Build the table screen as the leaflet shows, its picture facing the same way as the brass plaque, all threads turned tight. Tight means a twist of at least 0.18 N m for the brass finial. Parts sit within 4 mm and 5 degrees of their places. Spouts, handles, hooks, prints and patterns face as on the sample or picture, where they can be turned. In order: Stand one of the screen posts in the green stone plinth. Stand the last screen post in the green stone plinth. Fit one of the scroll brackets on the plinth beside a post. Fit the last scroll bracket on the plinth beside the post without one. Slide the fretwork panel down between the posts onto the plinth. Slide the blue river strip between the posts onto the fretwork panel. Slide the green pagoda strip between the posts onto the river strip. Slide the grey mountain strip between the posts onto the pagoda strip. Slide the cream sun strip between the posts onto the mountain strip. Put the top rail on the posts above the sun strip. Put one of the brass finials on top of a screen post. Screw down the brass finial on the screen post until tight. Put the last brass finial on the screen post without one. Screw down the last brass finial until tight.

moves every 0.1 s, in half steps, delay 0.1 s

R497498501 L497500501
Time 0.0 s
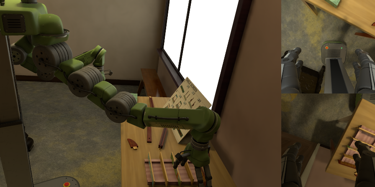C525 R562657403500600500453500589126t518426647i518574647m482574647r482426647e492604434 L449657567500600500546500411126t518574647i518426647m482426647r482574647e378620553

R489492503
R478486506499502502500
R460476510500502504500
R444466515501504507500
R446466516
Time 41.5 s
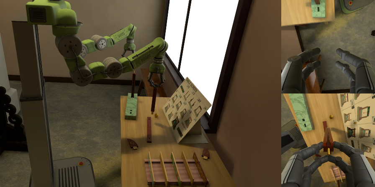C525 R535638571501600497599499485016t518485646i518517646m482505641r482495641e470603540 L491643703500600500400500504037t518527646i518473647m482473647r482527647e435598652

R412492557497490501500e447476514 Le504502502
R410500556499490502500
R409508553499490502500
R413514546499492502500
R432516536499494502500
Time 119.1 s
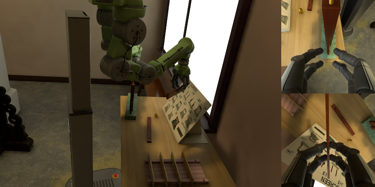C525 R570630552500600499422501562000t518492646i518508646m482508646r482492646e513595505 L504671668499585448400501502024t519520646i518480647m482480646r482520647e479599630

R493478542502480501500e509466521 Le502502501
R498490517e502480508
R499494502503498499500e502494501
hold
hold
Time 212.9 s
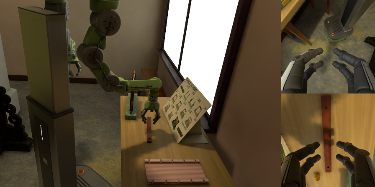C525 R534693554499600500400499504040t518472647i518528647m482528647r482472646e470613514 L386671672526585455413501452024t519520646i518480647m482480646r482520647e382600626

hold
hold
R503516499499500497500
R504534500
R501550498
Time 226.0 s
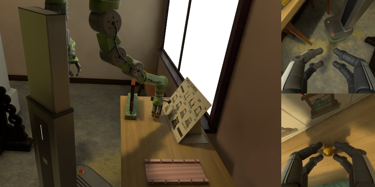C525 R548704593500600500470500405023t518481647i518520646m482519647r482480647e500604545 L385671672526585455413501452024t519520646i518480647m482480646r482520647e382600626

Rt500505500i500496500m500495500r500505500
Rt500505500i500496500m500495500r500505500
Rt500505500i500496500m500495500r500505500
Rt500505500i500496500m500495500r500505500
Rt500505500i500496500m500495500r500505500
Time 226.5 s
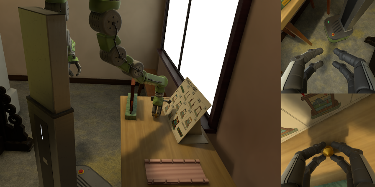C525 R548704593500600500470500405009t518489647i518514646m482512647r482488647e500604545 L385671672526585455413501452024t519520646i518480647m482480646r482520647e382600626

Rt500505500i500496500m500495500r500505500
Rt500505500i500496500m500495500r500505500
Ri500496500m500495500r500505500
R499500497i500496500
Ri500495500
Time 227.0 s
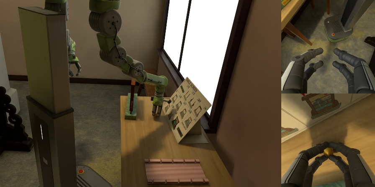C525 R548704593500600500470500405000t519495647i518510647m482508648r482493648e500604545 L385671672526585455413501452024t519520646i518480647m482480646r482520647e382600626

Ri500499499m500496498r500504498
Rt500506498i500493497m500491496r500509496
R499500497t500509495i500489494m500486493r500514493
Rt500512494i500483492m500481491r500519491
R499502497m500481491
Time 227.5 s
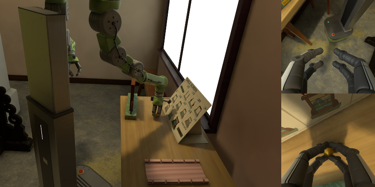C525 R548704593500600500470500405000t519496646i518508646m482506647r482494647e500604545 L385671672526585455413501452024t519520646i518480647m482480646r482520647e382600626

hold
R499502497
hold
hold
R499486497
R499470497
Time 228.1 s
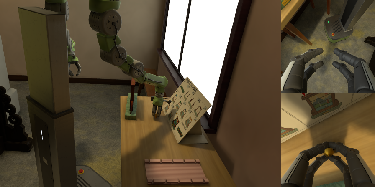C525 R548704593500600500470500405000t519497646i518508646m482506647r482495647e500604546 L385671672526585455413501452024t519520646i518480647m482480646r482520647e382600626

R495456504500492500500r500518490
R488448514500482500500
R477432529500466500500
R469418540500454500500m500481490
R465414547499444502500
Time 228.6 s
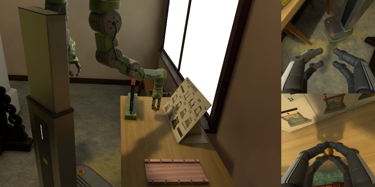C525 R545691598501600500487500401000t519497646i518508646m482506647r482495647e495603543 L386671672526585455413501452024t519520646i518480647m482480646r482520647e382600626

R465418547499440502500
R468422546499438502500
R467426544500440500500
R467430544500440500500
R468432542499440502500e496458528
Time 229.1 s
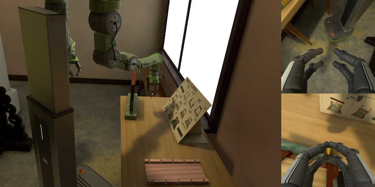C525 R536670610501600500540500408000t519497646i518508646m482506647r482495647e491597547 L386671672526585455413501452024t519520646i518480647m482480646r482520647e382600626

R468432542499440502500
R466436541499438502500
R465438543499438502500
R464436544500440500500
R461438547502440501500
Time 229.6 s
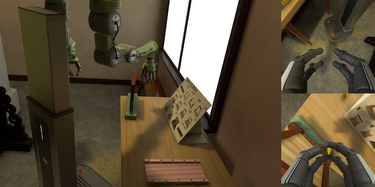C525 R527653622500600499582499443000t519497646i518508646m482506647r482495647e490587554 L385671672526585455413501452024t519520646i518480647m482480646r482520647e382600626

R458440548501440503500
R453442552499440502500e492468544
R449446556500440500500
R441458559500442500500
R436470559502448501500e482480549 Le501496503
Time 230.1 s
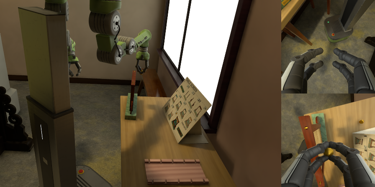C525 R515639637500600500600500494000t519497646i518508646m482506647r482495647e487578563 L386671672526585455413501452024t519520646i518480647m482480646r482520647e382600626

R446490545502462501500
R463498530502476501500
R483502511
R496500500502496501500
hold
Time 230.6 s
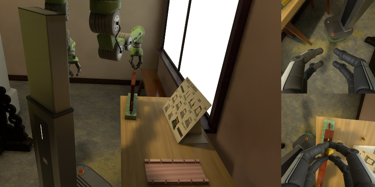C525 R504637646500600500598500519000t519497646i518508646m482506647r482495647e483574571 L385671672526585455413501452024t519520646i518480647m482480646r482520647e382600626

hold
R497500510
R495504522
R495508522
R498512512
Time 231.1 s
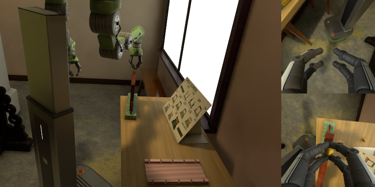C525 R504638649500600500598500520000t519497646i518508646m482506647r482495647e483574574 L385671672526585455413501452024t519520646i518480647m482480646r482520647e382600626

R501508503
hold
hold
hold
R499500497
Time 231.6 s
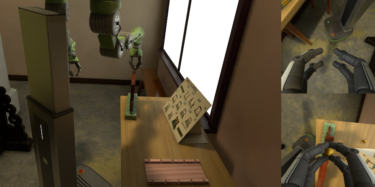C525 R504640650500600500598500520000t519497646i518508646m482506647r482495647e483574575 L386671672526585455413501452024t519520646i518480647m482480646r482520647e382600625

R498506499
R498508499
R497506496501500498500
R498502495
hold
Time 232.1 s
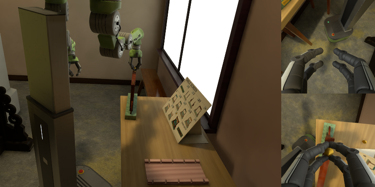C525 R503641651501600500598499520000t519497646i518508646m482506647r482495647e483574575 L386671672526585455413501452024t519520646i518480647m482480646r482520647e382600626

Rr500518491
hold
R500498496500504500500
R500498496500522500500
R500498496500546500500
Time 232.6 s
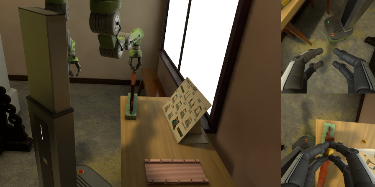C525 R503641650501600500598499517000t519496646i518507646m482506647r482495647e483575575 L385671672526585455413501452024t519520646i518480647m482480646r482520647e382600626

R500498496500576500500
R500498496500600500500
R500498496502610501500
R501498498502612501500
R499498497500612500500
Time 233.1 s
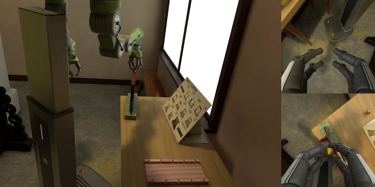C525 R503641650500600500582500442000t519496646i518507646m482506647r482495647e483578575 L385671672526585455413501452024t519520646i518480647m482480646r482520647e382600626

R500498496500610500500
R500498496501610498500
R500498496501612498500
R499498497500612500500
R499498497502612501500
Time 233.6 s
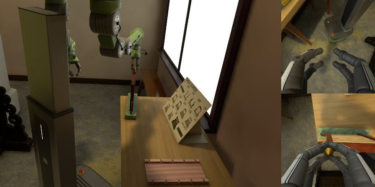C525 R503641651501600500495500400000t519496646i518507646m482506647r482495647e483582575 L385671672526585455413501452024t519520646i518480647m482480646r482520647e382600626

R500498496502612501500
R500498496500612500500
R500498496500612500500
R499500497500610500500
R500498496500612500500
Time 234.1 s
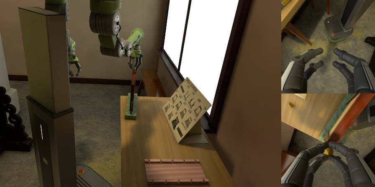C525 R503641651500600500413500451000t519496646i518507646m482506647r482495647e483585576 L386671672526585455413501452024t519520646i518480647m482480646r482520647e382600626

R500498496500612500500
R500498496501612498500
R499498497502612501500
R499498497502612501500
R500498496500612500500
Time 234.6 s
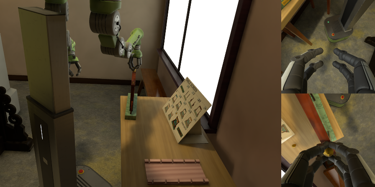C525 R503641651500600500412500548000t519496646i518507646m482506647r482495647e483588576 L385671672526585455413501452024t519520646i518480647m482480646r482520647e382600626

R500498496500612500500
R500498496500612500500
R500498496502612501500
R499500497503612499500
R499498497500612500500
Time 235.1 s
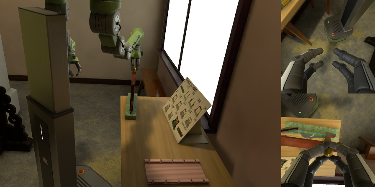C525 R503642650500600500495500600000t519496646i518507646m482506647r482495647e483589576 L385671672526585455413501452024t519520646i518480647m482480646r482520647e382600626

R500498496500608500500m500482491
R500500496500590500500t499505497i500490495m500488494r500511494
R500500496501566498500t499495499i500500499m500501498r500499498
R500498496500536500500t500489500i500508500m500509499r500490499
Rt500490500i500509501m500510500r500490500
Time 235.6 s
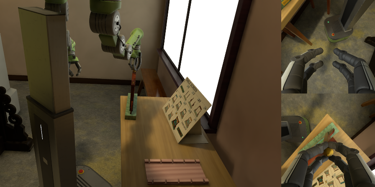C525 R503642650501600500567500574000t519493646i518507645m482507646r482494646e483590576 L385671672526585455413501452024t519520646i518480647m482480646r482520647e382600626

Rt500491501i500509502r500490501
Rt500494501i500504501r500493501
Rt500498500r500498500
Rt500501500
R499498497503488499500r500501500
